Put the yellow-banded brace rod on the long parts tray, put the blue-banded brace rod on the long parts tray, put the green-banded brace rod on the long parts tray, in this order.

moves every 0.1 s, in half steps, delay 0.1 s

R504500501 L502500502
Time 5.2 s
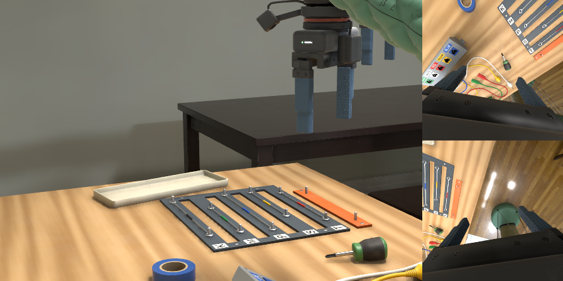C512 R583536601500600500558500582110e668499693 L537546482500600500558500582110e598535381

hold
R502500502 L504500499
L504500499
hold
L502502502
hold
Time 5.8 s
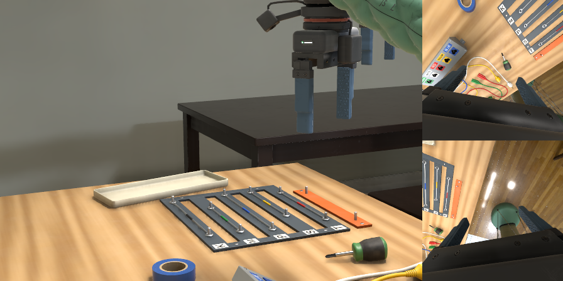C512 R583536601500600500558500582110e668499693 L537546482500600500558500582110e598535381

L502502500
L502502500
L502504500
L502504500
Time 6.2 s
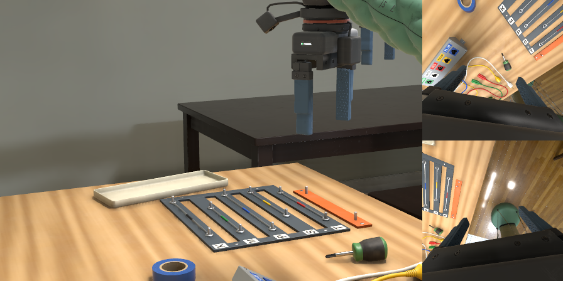C512 R583536601500600500558500582110e668499693 L537546482500600500558500582110e598535381

L502504500
L502504500502502500500
L502506502
Re495502497 L502506500e497508503
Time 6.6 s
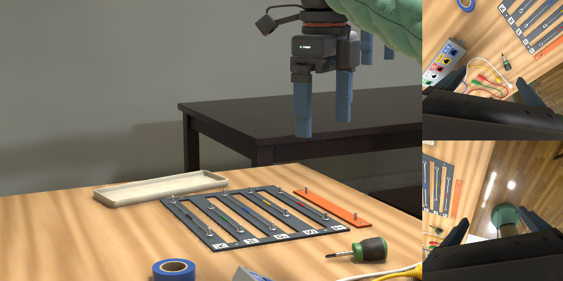C512 R583536601500600500558500582110e668499693 L537547482501600501558499581110e599535380

L502506500
L502504500
L502506502502500500500
L500508502
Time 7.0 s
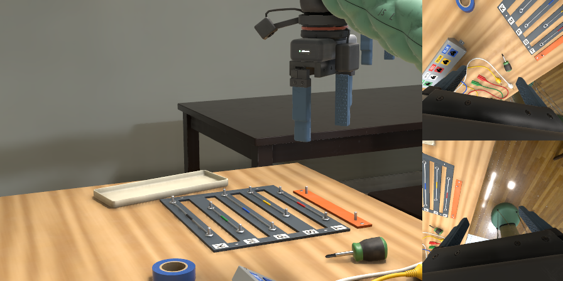C512 R583536601500600500558500582110e668499693 L537549481501600501558499581110e599537380

Re495502497 L500508502502502500500e495506503
L500508502e495508505
L502508502e497504503
L502510502500502498500e497504505
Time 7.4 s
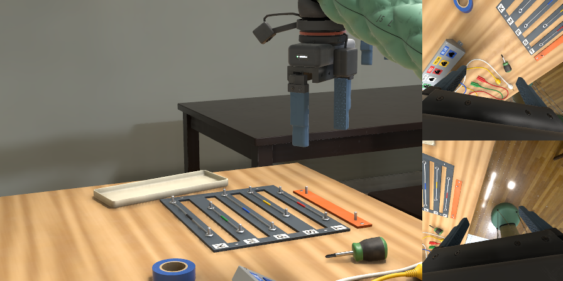C512 R583536601500600500558500582110e668499693 L536550482501600502559498581110e599539380

L502510502502502498500e495504505
L501508504e495504505
L501510504502502500500e498508502
L501510504e497506503
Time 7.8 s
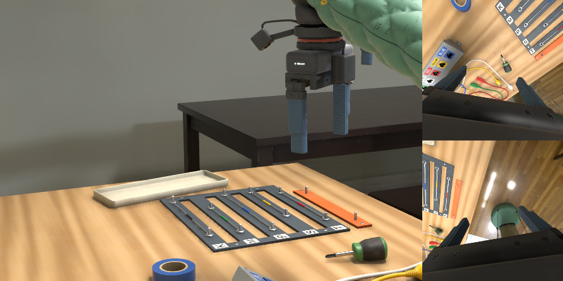C512 R583536601500600500558500582110e668499693 L536553482502600503560496580110e598540381

L501510504502502500500e495504505
R504502499 L501514506e493506506
L499512506502502500500e497506503
L499512506502504500500e497504503
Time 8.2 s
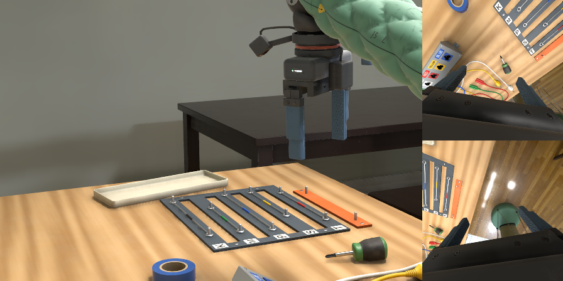C512 R583537601500600500558500582110e668499693 L535555483503600504561495579110e598543381

L500510508e493506506
L502514508502502500500e493508506
R502500502 L500510510502502500500e495504503
L500512510502504500500e493502506
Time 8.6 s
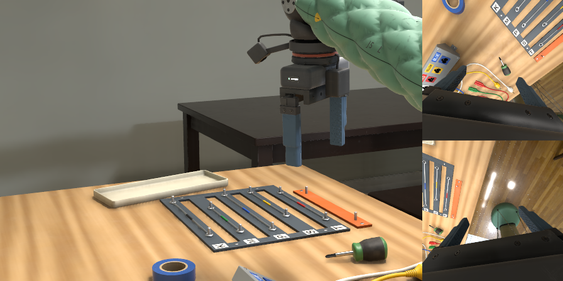C512 R583536601500600500558500582110e668499693 L535557485504600505563494578110e597545382

L500512510502504500500e493502506
L503514512502504498500e490506508
L503512512502504500500e493504506
L501512512502504500500e493504506
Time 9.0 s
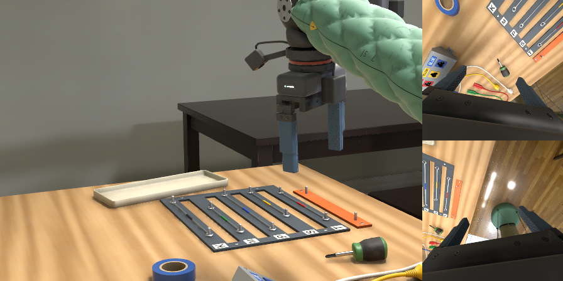C512 R583537601500600500558500582110e668499693 L534560487505600506565492576110e596547383

L501512514502504500500e488502511
L502512516502504500500e490504508
L501512514502504500500e488502511
L499510515502504500500e490498508
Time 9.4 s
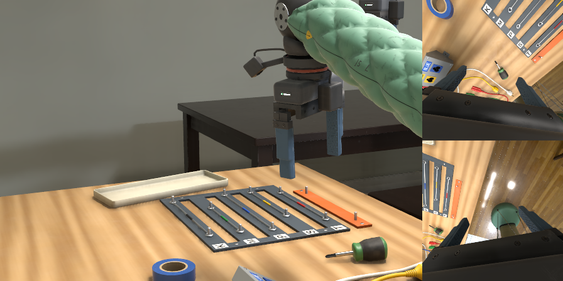C512 R583536601500600500558500582110e668498693 L534562490505600507567491574110e594549385

L502512516502506500500e490502508
L502510518e488496509
L502512518500506500500e488498509
L500510518502506500500e486496511
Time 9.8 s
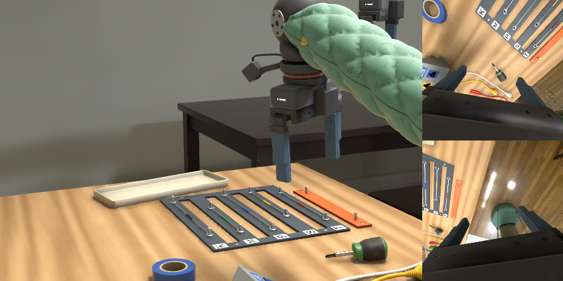C512 R583537601500600500558500582110e668499693 L534565494506600508570490571110e591550387

L500508518e488498511
L502510518500504500500
L502508518500506502500
L502508518500506502500e487510513
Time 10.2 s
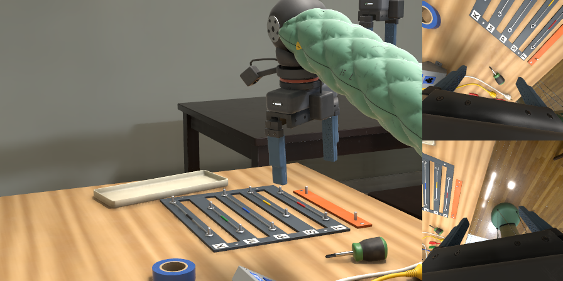C512 R583536601500600500558500582110e668499693 L533567498507599508572490569110e589550389

L502510520502506500500e487510513
L502506520502506500500e483504516
L502506520500506502500e483508516
L500506520500506502500e482512520
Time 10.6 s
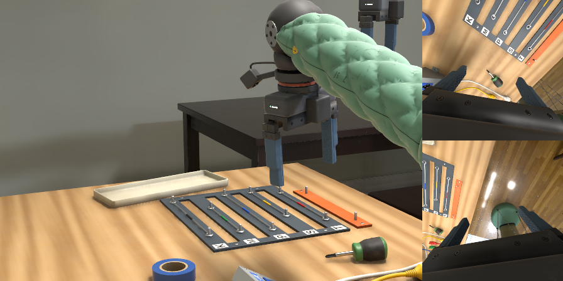C512 R583537601500600500558500582110e668499693 L533568502507599508575490565110e587550391

L500504520500506500500e482506518
L502506520500506500500e483502516
L502504520500506502500e484508518
L502502520500506502500e484504518
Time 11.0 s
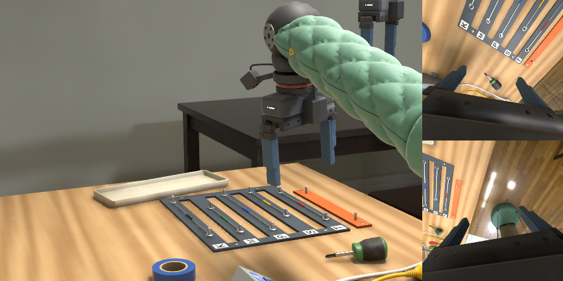C512 R583536601500600500558500582110e668499693 L532569506507599508578490562110e584550394

L502504520500506502500e484498518
L502504518498504502500e484504518
L500502518498504502500e482500520
L502502518498506502500e484498518
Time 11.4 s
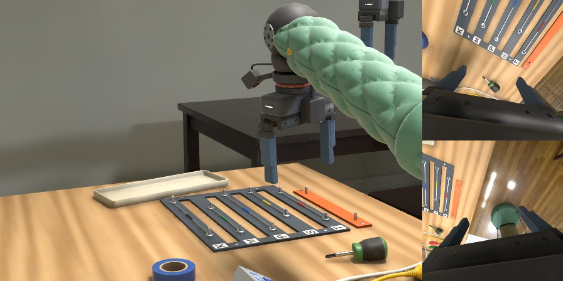C512 R583536601500600500558500582110e668498693 L532570510506600507580491559110e581549397

L502502516500506502500e487494513
L502502518500506502500e487498513
L502500516e487498513
L502498516498504500500e485496516
